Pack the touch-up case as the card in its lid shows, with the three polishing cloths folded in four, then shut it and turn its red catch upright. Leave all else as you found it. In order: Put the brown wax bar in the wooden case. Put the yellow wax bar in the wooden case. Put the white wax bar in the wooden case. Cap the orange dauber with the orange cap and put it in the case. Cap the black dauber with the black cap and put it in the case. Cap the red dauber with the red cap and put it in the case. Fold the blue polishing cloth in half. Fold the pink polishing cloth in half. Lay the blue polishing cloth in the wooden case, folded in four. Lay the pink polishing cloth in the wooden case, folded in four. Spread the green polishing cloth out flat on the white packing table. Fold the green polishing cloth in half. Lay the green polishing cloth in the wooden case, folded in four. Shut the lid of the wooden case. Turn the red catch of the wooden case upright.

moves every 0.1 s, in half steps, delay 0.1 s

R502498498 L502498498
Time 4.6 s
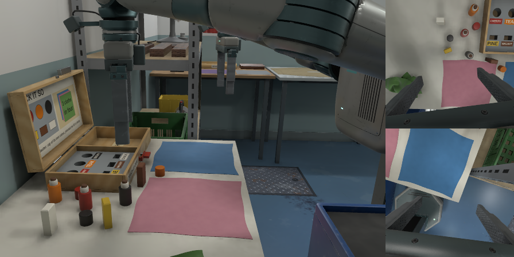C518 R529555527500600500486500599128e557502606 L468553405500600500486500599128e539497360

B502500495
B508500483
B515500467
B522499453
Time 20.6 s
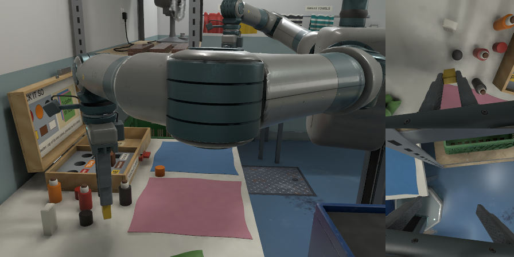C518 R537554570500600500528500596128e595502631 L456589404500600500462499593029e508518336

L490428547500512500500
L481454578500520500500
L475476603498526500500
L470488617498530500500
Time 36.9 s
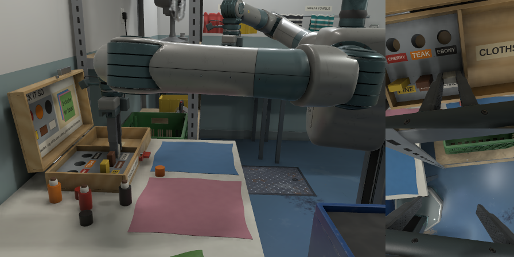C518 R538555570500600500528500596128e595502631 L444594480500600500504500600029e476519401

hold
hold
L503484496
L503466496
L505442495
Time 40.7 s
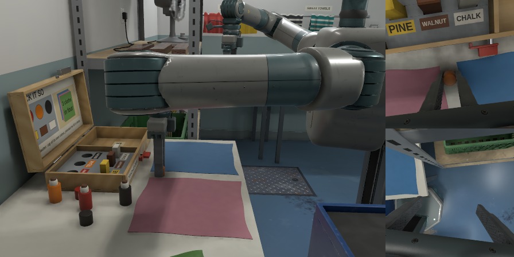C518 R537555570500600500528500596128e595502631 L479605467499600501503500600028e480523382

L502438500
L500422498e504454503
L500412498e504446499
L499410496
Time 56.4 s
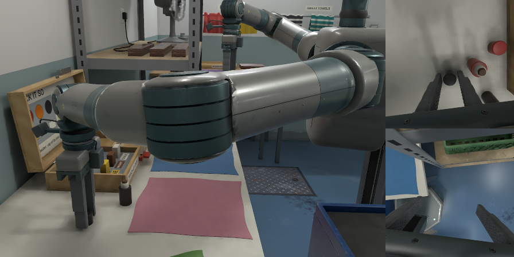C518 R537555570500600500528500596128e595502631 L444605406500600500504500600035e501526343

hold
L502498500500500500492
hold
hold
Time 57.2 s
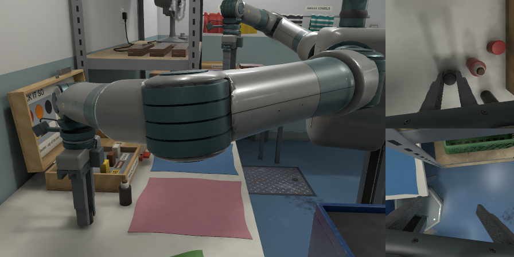C518 R537555570500600500528500596128e595502631 L444604406500600500504500600028e501526343

L502420498
L502412498
L506410503
L519424519
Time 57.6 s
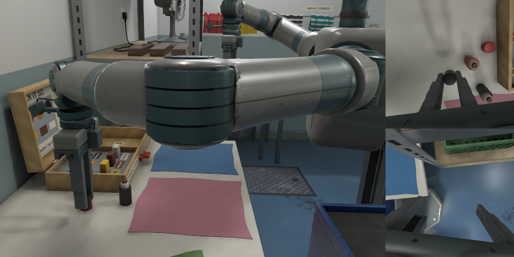C518 R537555570500600500528500596128e595502631 L444592406500600500503500600028e501521343

L536444539
L550466555e487480518
L560482565
L565492570
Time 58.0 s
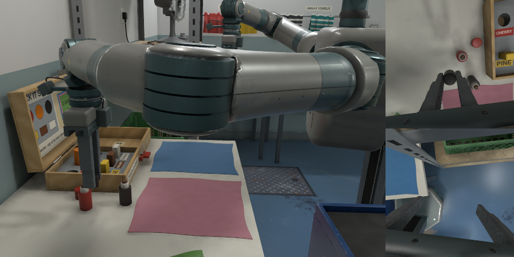C518 R537554570500600500528500596128e595502631 L449584412500600500503500600028e501518344

L567498572
L562506567
L553514558
L536524539
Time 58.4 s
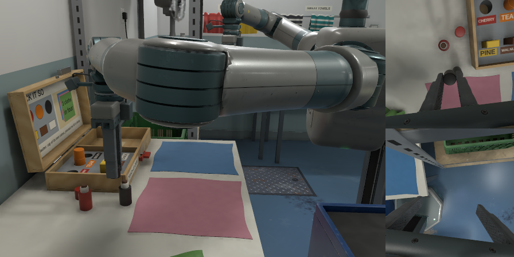C518 R537555570500600500528500596128e595502631 L458584422500600500503500600028e498516347

L521528522
L511524508
hold
hold
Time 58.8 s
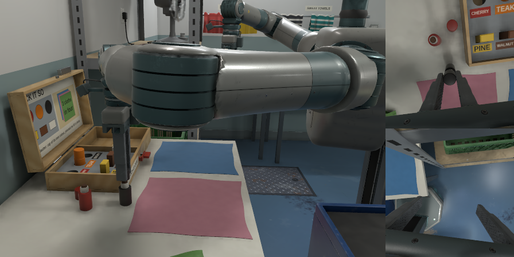C518 R537555570500600500528500596128e595502631 L461588426500600500503500600028e497518349

hold
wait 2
L502502500
L502506500
L502508500
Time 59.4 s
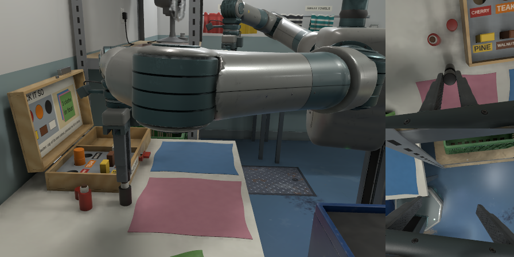C518 R537555570500600500528500596128e595502631 L462589426500600500503500600028e497518349

L502510500
L502510500
L502510500
L502510500
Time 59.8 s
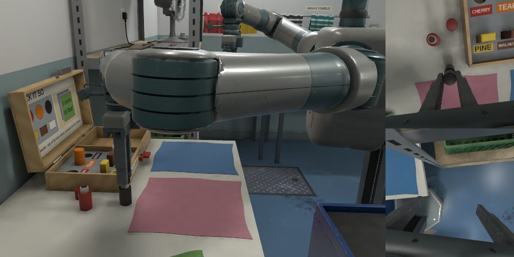C518 R537555570500600500528500596128e595502631 L462591426500600500503500600028e497519349

L502510500
L502510498
L502510498
L500510498
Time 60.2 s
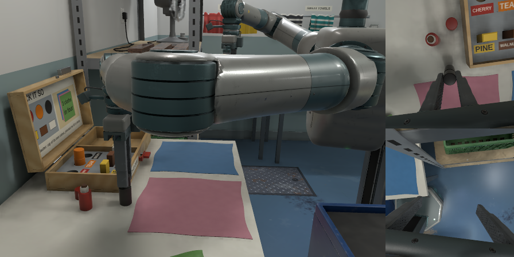C518 R537555570500600500528500596128e595502631 L462592426500600500503500600028e496520349

L500510500
L500510500
L502514500
L502518500
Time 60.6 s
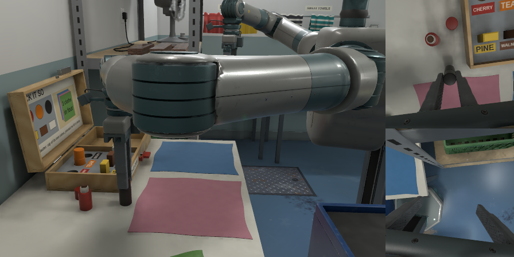C518 R538554570500600500528500596128e595502631 L462593426500600500503500600028e496521349

L500518498
L500518498e497500506
Le500502500
hold
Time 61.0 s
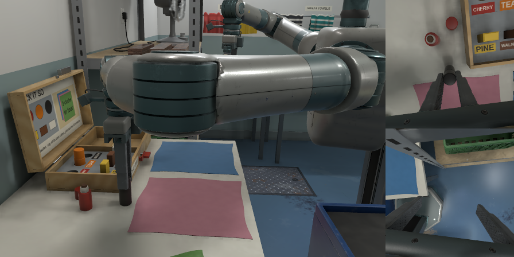C518 R538555570500600500528500596128e594502631 L462593427500600500503500600028e496521349

hold
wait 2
L502508498
L502496498
L502484498
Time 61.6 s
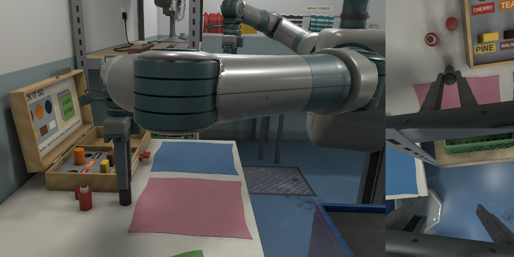C518 R538555570500600500528500596128e594503631 L462593427500600500503500600028e496520349

L502470498
L502448498
L502430498
L502420498
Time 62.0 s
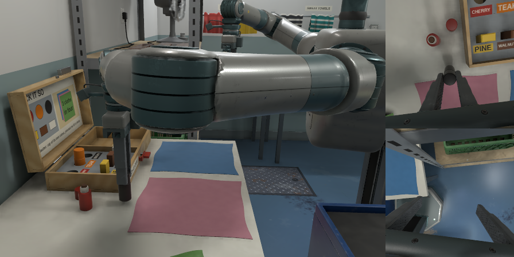C518 R537554570500600500528500596128e595503631 L461589426500600500503500600028e497519349

L500414500
L495412505e493458517
L489416516
L473436542
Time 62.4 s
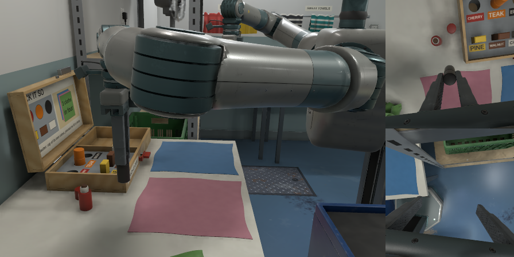C518 R537554570500600500528500596128e595503631 L461576427500600500503500600028e497514349

L454460567
L440482589
L431492598
L428496601
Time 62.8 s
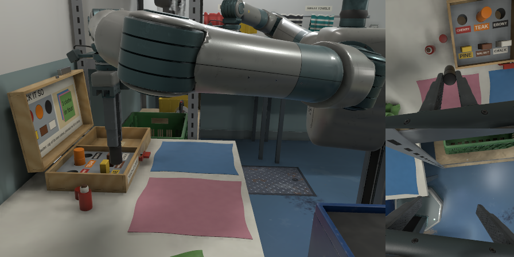C518 R537555570500600500528500596128e595502631 L454570437501600500503500600028e492509358

L428496601e450494615
L430498602e456492618
L430498602e462492619
L428500603
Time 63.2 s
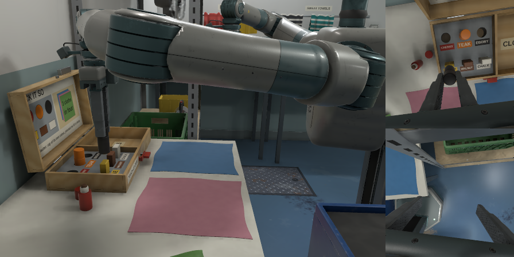C518 R537555570500600500528500596128e595502631 L441570454501600500503500600028e482508380

L426498603
L426500601
L429500600
L436508593
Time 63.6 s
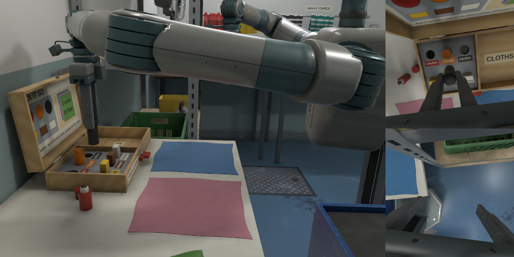C518 R537555570500600500528500596128e595502631 L431570468501600500503500600028e478508395

L444518580
L460532554
L477544529
L490548511e496524524
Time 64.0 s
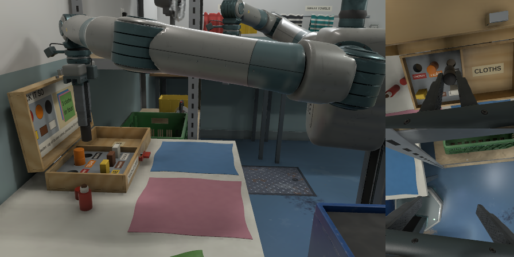C518 R537555570500600500528500596128e595502631 L422574481501600500503500600028e476511415

L498550502
L500548498
L500544498
L500530498
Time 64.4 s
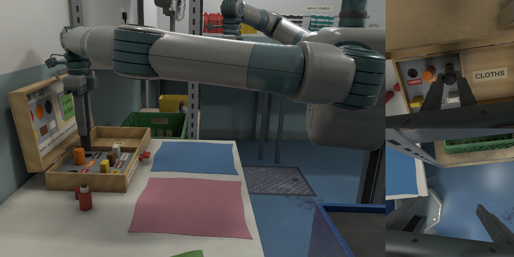C518 R538555570500600500528500596128e595502631 L422581481500600500503500600028e476514415

hold
hold
hold
L503498496
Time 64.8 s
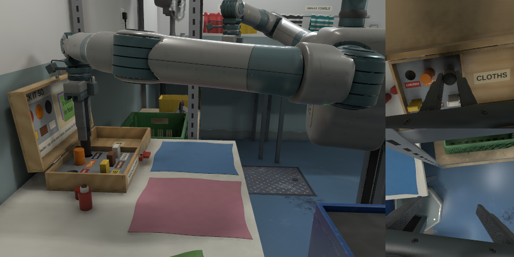C518 R538555570500600500528500596128e595502631 L421584481500600500503500600028e476516415

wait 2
L505502497
L505506497
L505510497
L505512497
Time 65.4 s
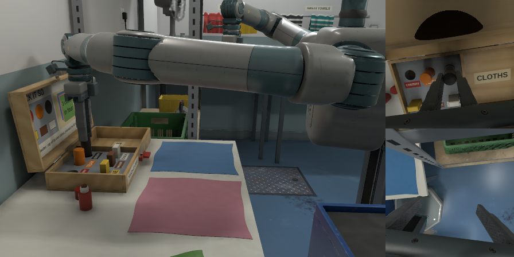C518 R538555570500600500528500596128e595502631 L422584481500600500503500600028e476516415

L503514496
L503514496
L503514496
L502514498
